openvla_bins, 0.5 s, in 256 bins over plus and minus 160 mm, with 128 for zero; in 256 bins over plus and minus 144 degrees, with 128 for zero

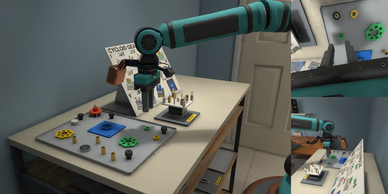R 9 33 864, 1 95 32, -42 30 -86, 28. Base. Camera 399, 0 -95 -32

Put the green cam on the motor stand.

127 144 133 128 127 128 72 128 128 128
